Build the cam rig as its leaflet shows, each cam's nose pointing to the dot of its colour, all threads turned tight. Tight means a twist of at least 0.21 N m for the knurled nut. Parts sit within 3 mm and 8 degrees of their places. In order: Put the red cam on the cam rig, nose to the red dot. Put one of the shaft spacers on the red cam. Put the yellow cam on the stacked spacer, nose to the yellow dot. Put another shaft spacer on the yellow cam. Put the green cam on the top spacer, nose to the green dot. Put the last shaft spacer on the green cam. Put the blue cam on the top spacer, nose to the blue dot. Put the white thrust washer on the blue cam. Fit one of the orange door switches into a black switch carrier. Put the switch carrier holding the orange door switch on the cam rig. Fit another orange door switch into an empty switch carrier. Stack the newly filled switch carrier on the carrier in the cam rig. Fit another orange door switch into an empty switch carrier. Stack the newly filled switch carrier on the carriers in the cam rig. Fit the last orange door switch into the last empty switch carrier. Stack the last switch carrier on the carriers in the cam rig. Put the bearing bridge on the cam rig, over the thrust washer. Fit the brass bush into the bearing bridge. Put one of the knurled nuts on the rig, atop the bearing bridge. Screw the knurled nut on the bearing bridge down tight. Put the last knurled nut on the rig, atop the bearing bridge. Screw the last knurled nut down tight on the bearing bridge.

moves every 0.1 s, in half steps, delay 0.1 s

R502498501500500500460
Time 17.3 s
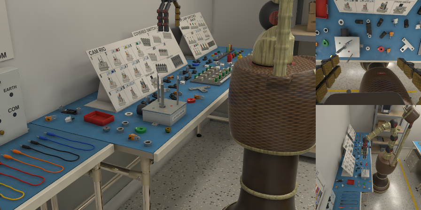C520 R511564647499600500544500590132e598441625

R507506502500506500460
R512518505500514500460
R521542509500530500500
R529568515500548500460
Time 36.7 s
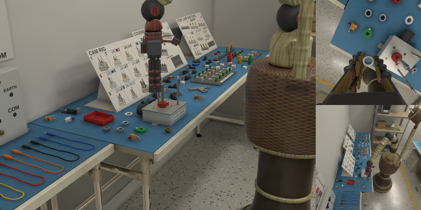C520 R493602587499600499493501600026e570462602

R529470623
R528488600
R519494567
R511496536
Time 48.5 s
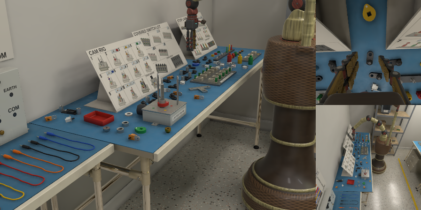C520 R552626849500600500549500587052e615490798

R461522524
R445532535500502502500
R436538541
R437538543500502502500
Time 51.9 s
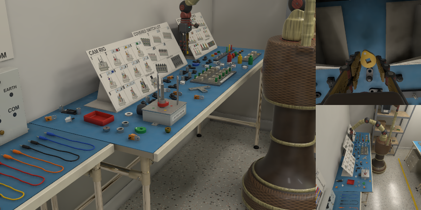C520 R546630854499600501551500586038e613494800

R562454437498488499500
R542458415500474498500
R520462392500462498500
R501466376500452498500
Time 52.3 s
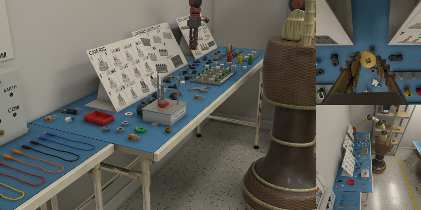C520 R557622840499600501540500592038e620480790

R490468366498446499500
R488468365498444499500
R490468366498444499500
R491468368498444499500
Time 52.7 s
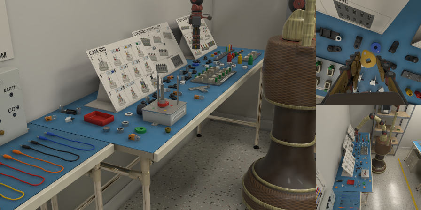C520 R556616813499600501504499600038e622471774

R489468369498444500500
R489468369498444500500
R490470366498444500500
R491470368498444499500
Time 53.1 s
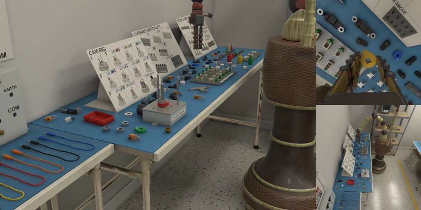C520 R553610786499600501465499594038e624465760

R489468369496444499500
R489468369496444499500
R491468368498444500500
R491468368498444500500
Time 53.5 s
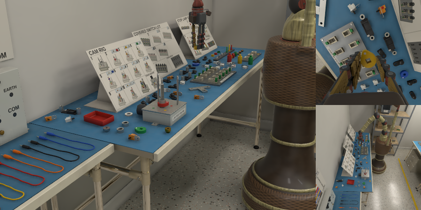C520 R551604759500600501432500573038e627462747

R489468371498444500500
R491470376496446499500
R492474397496456499500
R494482429498470499500
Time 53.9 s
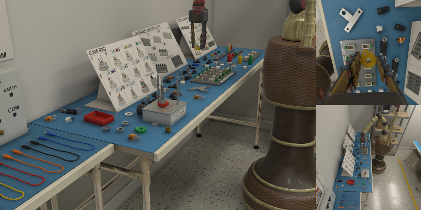C520 R549599733500600500410500543038e628460737

R496490462498484500500
R500494485498492500500
hold
R502496501
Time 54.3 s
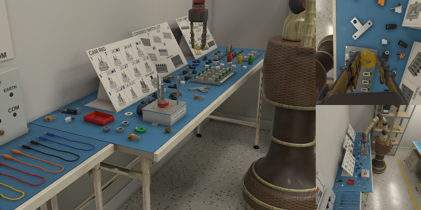C520 R548597725500600500406500533038e628460735

hold
hold
hold
hold
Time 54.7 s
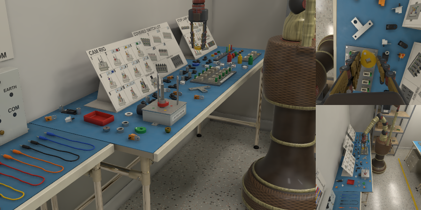C520 R548597725500600500406500533038e628460735

R505496503
hold
hold
hold
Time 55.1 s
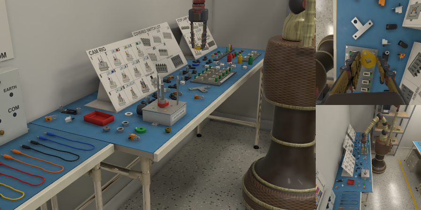C520 R549597726500600500406500533038e628460735

hold
B500503500
R502496501 B501510500
B501518500
B501526500
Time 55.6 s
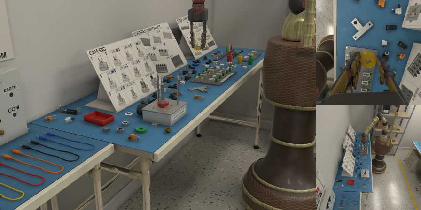C520 R547597723500600499406500533038e626460731

B501533500
B502539500
B502545500
B502550500
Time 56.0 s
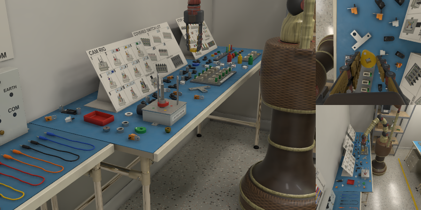C520 R539597709500600500405500533038e619460718

B503555500
B503559501
B503562501
B503564500
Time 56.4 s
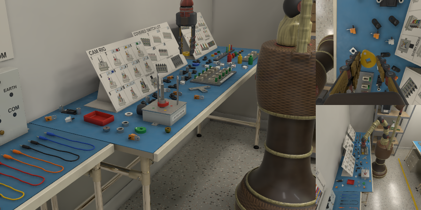C520 R528597688500600500405500533038e607460697

B503564500
B503564500
B503563500
B503562500
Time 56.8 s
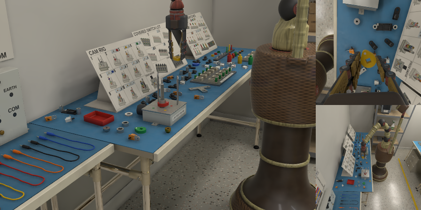C520 R515597665500600500405500533038e595460675

B502559501
B502555501
B502550500
B502544500
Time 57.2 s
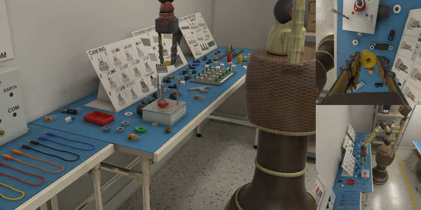C520 R504597645500600500405500533038e584460655

B502538500
B502532500
B501525500
B501517500
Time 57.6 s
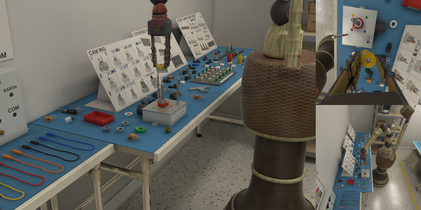C520 R498597633500600500405500533038e578460643

B501510500
hold
hold
hold
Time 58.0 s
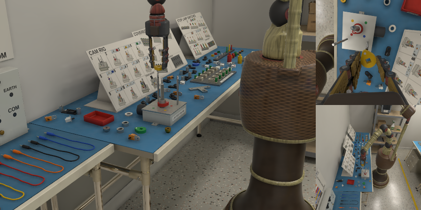C520 R496597631500600500405500533038e576460641

hold
hold
R504498483500494500500
R508496461500486500500
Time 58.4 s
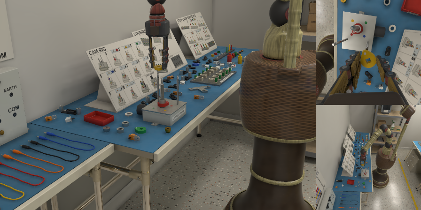C520 R496597630500600500405500531038e576460640

R515498428500474500500
R517500407500466500500
R514502418498470500500
R509502446498482500500
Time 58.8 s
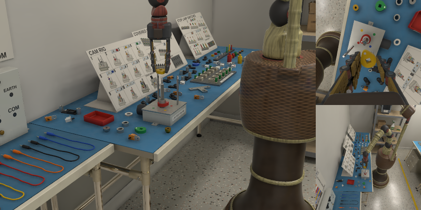C520 R499598614500600501401500512038e577461633

R505498478496492501500
R503496495
hold
R502496501500500500500
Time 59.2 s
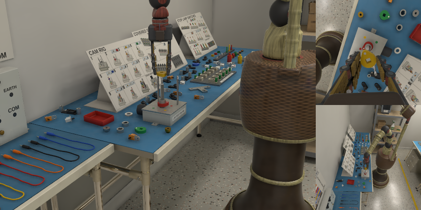C520 R499598611500600499400500508038e577461632

hold
R503500495
R504504491
R504518491502500500500
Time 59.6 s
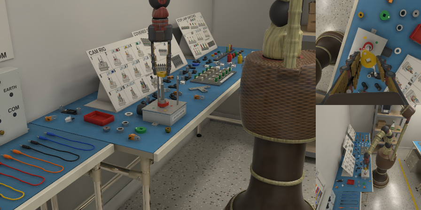C520 R499599610500600499400500508038e576461631

R502530493
R503540495
R501544498
R502550501
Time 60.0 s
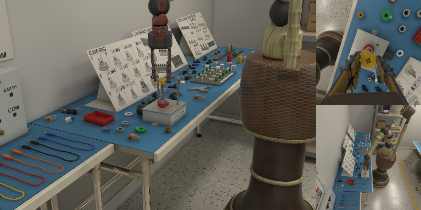C520 R499607608501600500400501508038e572465629

R504560501
R502566501
R502564501
R502544501
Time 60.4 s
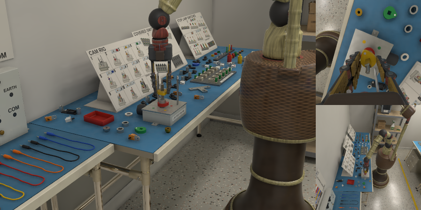C520 R499621609501600500400501508038e565472627

R502524501
R502506501
hold
hold
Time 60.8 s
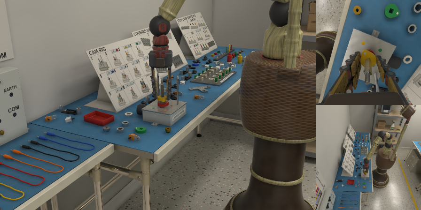C520 R499624609500600500400500508038e563474627

R502500500500500500510
R502500501500500500509
hold
hold
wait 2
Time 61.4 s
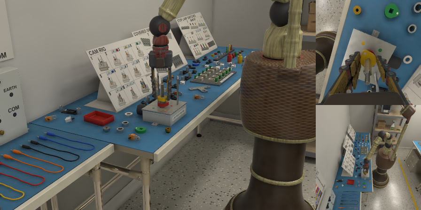C520 R499625609500600500400500508046e563474627

hold
hold
R504488499
R504478499
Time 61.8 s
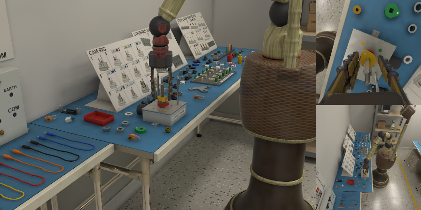C520 R499624609500600500400500508048e563474627

R502456500
R502430501
R500410500
R502406501
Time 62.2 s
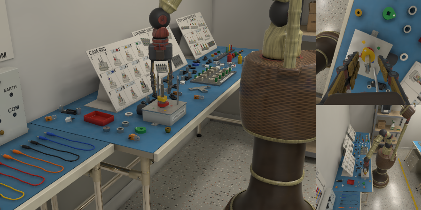C520 R499612608500600500400500508048e570467629

R489418497500504500500
R468440488500510500500
R436468475501518498500
R404496463501526498500
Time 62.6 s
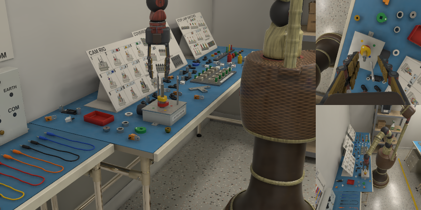C520 R492599606500600500401500515048e571465629

R388528457500530500500
R386560457500532502500
R397582462500530502500
R415600468499526502500
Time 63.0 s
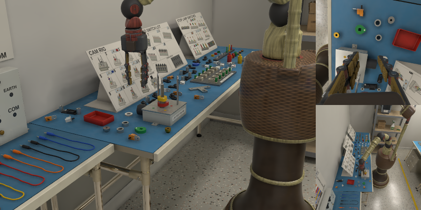C520 R469610597502600501407501536048e552482622

R443604479499518504500
R475604490
R495582497499502504500
R502556501
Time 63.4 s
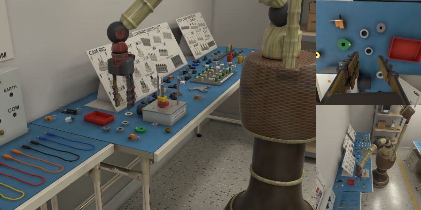C520 R461631594502600501410501543048e542499618

R502528501
hold
R502500501
hold
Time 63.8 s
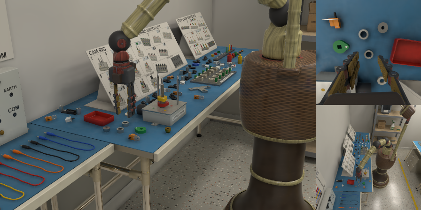C520 R461635594500600500410500543048e541501618

hold
R502508501
R502524501
R502542501
R500548502
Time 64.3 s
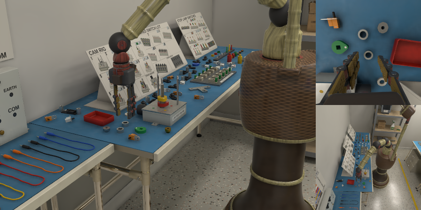C520 R461638594500600500410500543048e540505618

R502538501
R502520501499502502500
hold
hold
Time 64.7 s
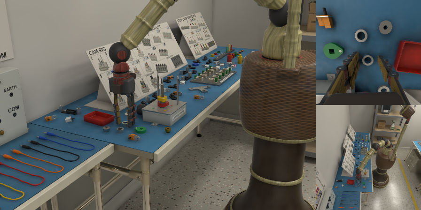C520 R460646594500600500410500544048e538508618

hold
hold
R502496500500500500470
hold
